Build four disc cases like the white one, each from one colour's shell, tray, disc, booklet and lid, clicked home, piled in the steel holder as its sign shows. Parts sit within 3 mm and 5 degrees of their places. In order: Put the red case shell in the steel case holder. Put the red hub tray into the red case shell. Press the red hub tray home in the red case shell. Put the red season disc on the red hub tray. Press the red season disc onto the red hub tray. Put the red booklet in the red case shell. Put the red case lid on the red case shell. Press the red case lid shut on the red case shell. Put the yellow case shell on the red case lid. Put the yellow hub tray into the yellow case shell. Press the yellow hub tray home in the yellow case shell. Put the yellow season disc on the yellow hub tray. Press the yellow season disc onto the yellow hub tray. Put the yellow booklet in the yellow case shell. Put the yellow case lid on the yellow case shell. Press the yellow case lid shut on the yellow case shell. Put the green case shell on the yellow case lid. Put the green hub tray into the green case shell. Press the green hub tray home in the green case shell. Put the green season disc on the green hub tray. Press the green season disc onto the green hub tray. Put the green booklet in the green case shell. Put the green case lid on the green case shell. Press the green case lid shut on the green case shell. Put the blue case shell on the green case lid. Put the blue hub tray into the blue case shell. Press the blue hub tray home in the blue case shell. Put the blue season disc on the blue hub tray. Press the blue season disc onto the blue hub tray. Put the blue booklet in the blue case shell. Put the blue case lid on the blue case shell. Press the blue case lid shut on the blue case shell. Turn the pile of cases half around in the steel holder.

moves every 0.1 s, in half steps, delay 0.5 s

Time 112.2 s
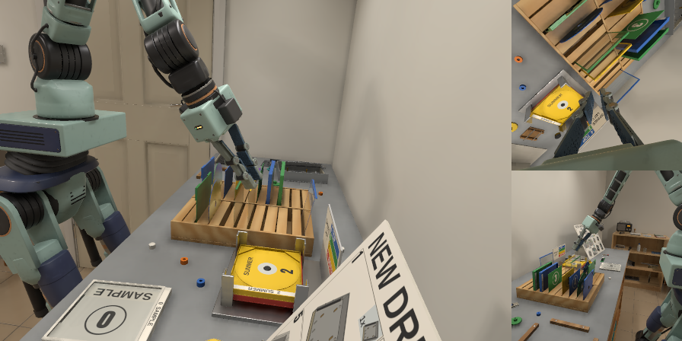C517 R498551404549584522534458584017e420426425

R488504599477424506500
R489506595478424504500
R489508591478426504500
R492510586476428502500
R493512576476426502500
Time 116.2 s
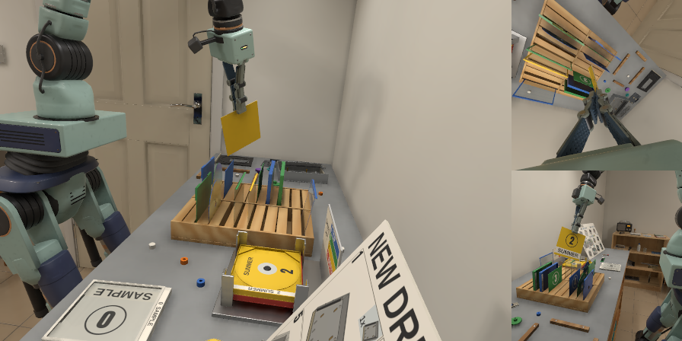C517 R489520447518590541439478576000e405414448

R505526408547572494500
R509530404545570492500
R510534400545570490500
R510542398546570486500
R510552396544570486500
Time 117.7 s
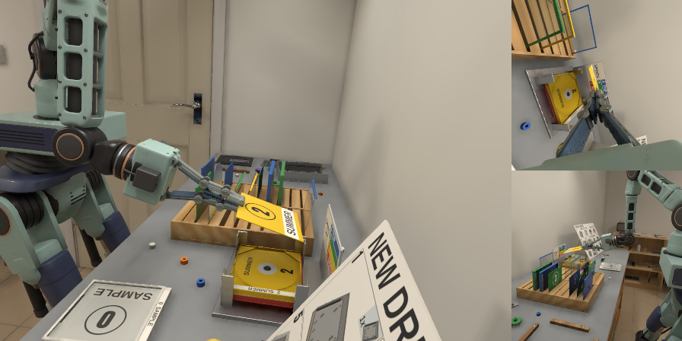C517 R491559377595530492530405500000e425449399

hold
hold
R500510500499500494500
R500522500499500488500
R500532500499500488500
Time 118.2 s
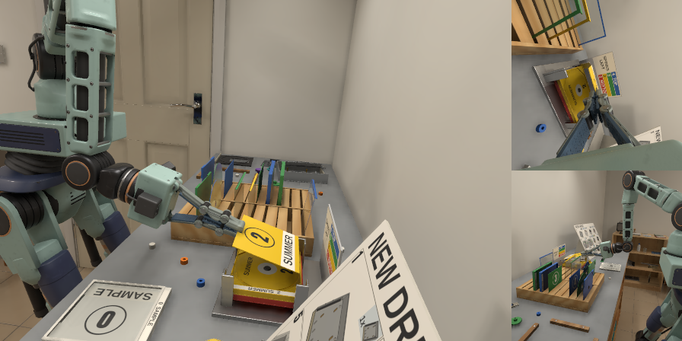C517 R492568376594530488530405496000e429459394

R500534500
R498534500500500496500
R498534500
R502526500
R504516500500500500510
R502508500500500500508
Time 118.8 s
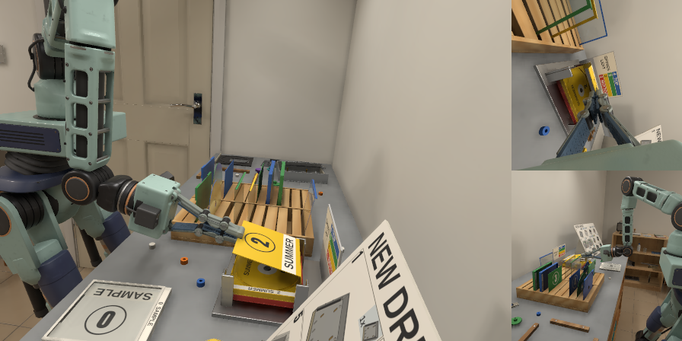C517 R492572376596524488524403497000e430467390

hold
hold
R500500500500500504500
R500498500500500516500
R498494500503500530500
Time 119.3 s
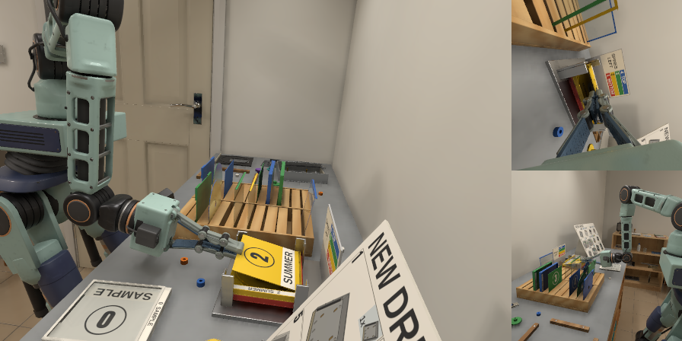C517 R492580376597522488522403497001e431476387

R500494500504502541500
R502496498506502547500
R506498499505500549500
R506498499505500549500
R506500499506500545500
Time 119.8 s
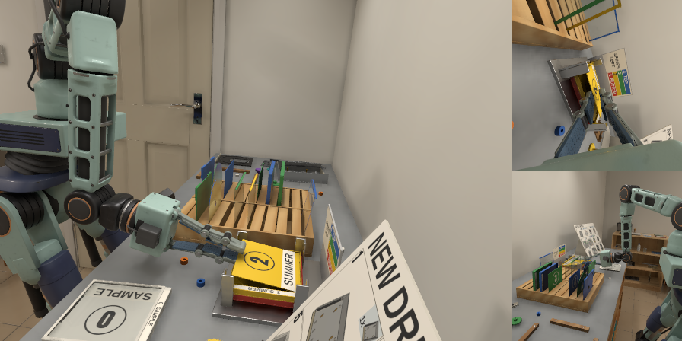C517 R492580376595527488527404497014e431473389

R504502500504500539500
R498506500502500522500
R494508501501500508500
R488508503
R488502503
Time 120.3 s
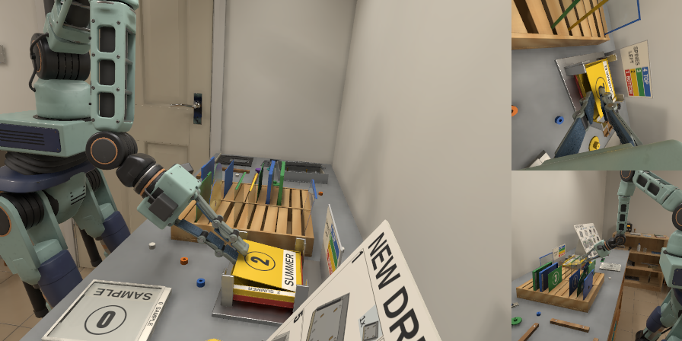C517 R493579375576564490563423492014e432449405

R490490501
R500478500
R533476495
R561482494
R547492494
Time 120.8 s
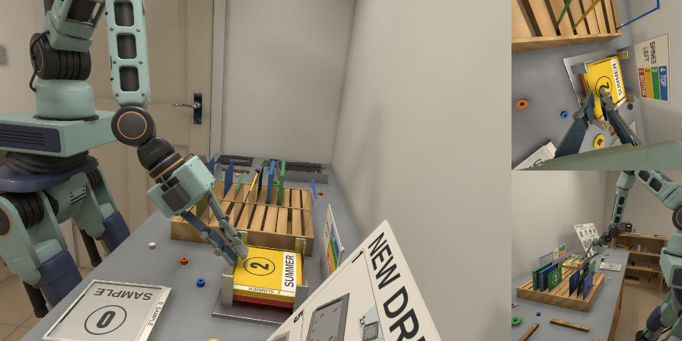C517 R492580376563577492576436490014e431444410

R516496500
hold
hold
hold
hold
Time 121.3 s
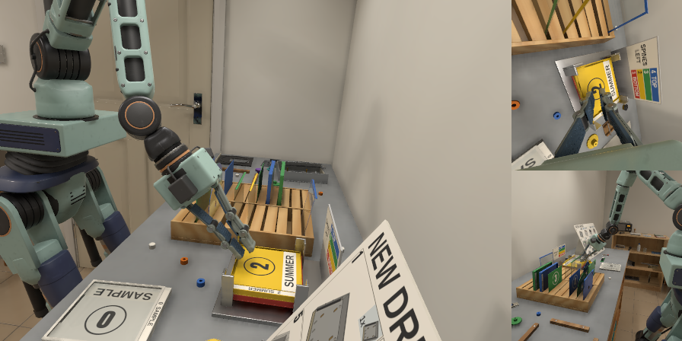C517 R497576375564577492576436490014e431442411

R498502500
hold
R500502498
hold
hold
hold
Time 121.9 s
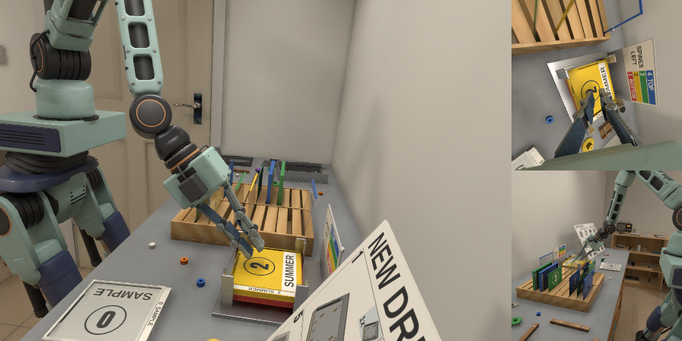C517 R499575375564577492576436490014e431442412

R499486506496484502503e481490490
R499468514492464503500e469482489
R495452528487444505500e472474501
R496446546485428505500e482472516
R493446554483422506500
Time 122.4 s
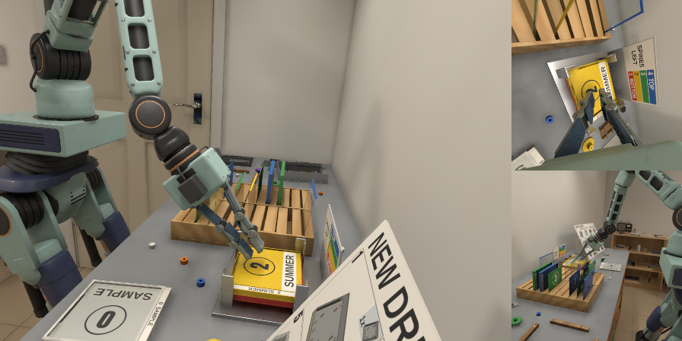C517 R499575375564577492576436490014e431443411

R491452555481420506500
R493458556479420506500
R493462554477420506500
R495468552477420506500
R497472552475420506500
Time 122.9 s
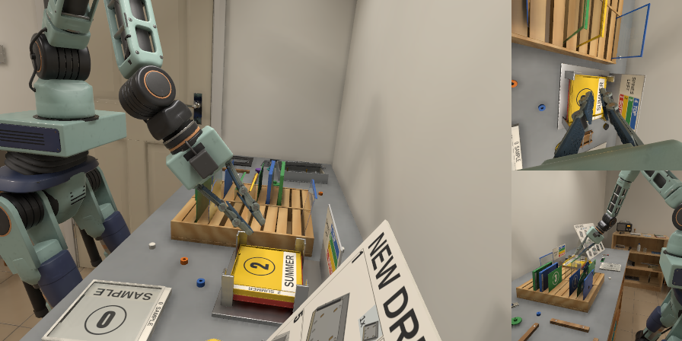C517 R499565382560579513573440532017e426437412

R501478550476422504500
R503480553476422502500
R503484553474422499500
R503490551474424499500
R505492549476422500500
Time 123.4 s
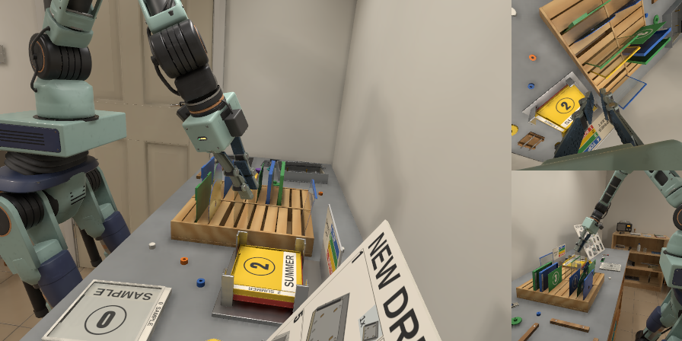C517 R497554397536587533529456585017e427433420

R510496547476422498500
R510500543476424498500
R510500541474422498500e512496543
R510504539476422496500e510496543
R509508533476424496500
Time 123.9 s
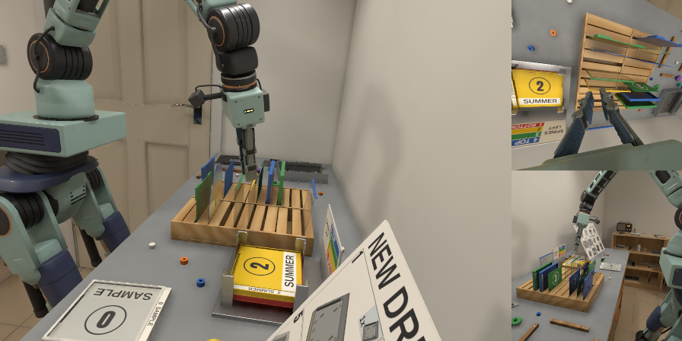C517 R497550410512595528461478589017e430431429

R506508519480436498500
R503508510486450499500
R502506504492472499500
hold
hold
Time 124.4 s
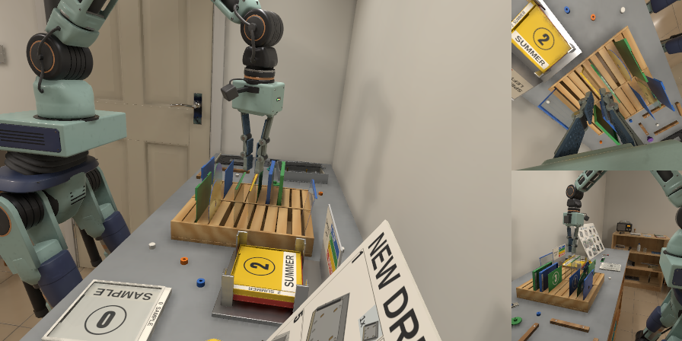C517 R500550421499600510409495542017e432430440

hold
hold
R502516500
R502530502
R502536502
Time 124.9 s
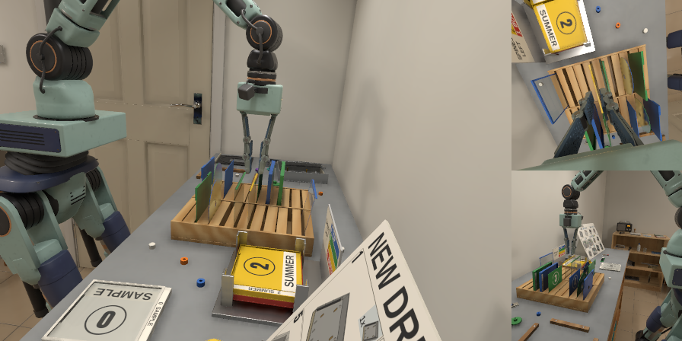C517 R501551424499600500401499512017e433430444

R500530502
R500520500
R498510500500500500483
R500504500
hold
hold
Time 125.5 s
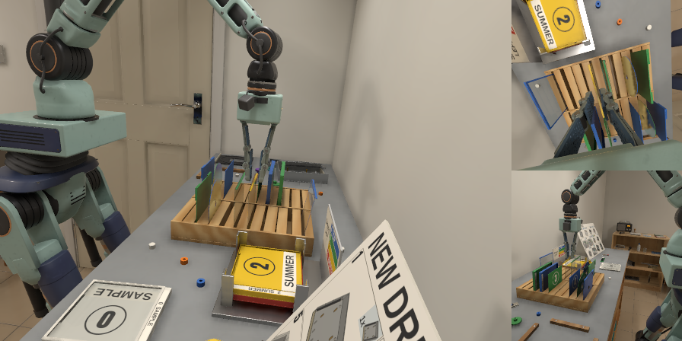C517 R501557424499600500401499512017e435432443

hold
hold
hold
hold
hold
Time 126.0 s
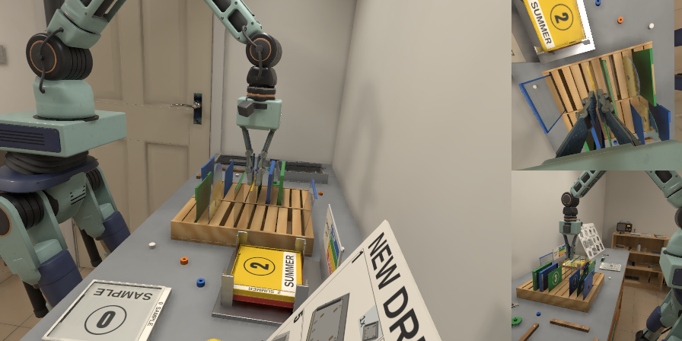C517 R501559424498600500401498512004e437433443

R502498498
hold
R502498500
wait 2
R502464500
R502426500
R500392500
R498376498500502500500
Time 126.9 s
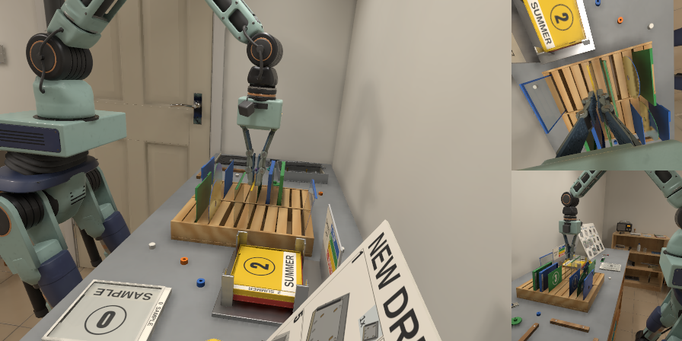C517 R501559424498600500401498513004e437433442

R498380498504512500500
R496394498510526499500
R491428493520550498500
R485456487528570497500
R480472482535578495500
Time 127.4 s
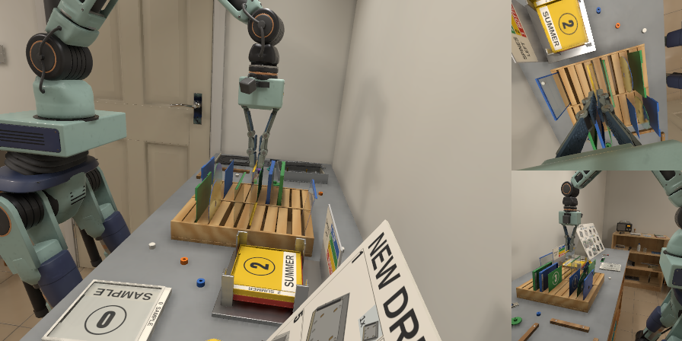C517 R502545424499600500401499512004e430428444

R478476478537578495500
R476484474539578496500
R477492470540576498500
R481500468541574496500
R483506466543574496500
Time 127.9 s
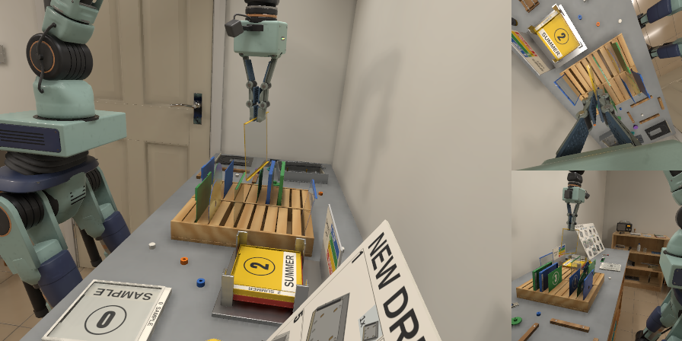C517 R500521423503599510408498540004e420421443

R486510462543572494500
R488514459543572492500e486500483
R490520455545572490500
R492524453545572488500
R495530447545572488500
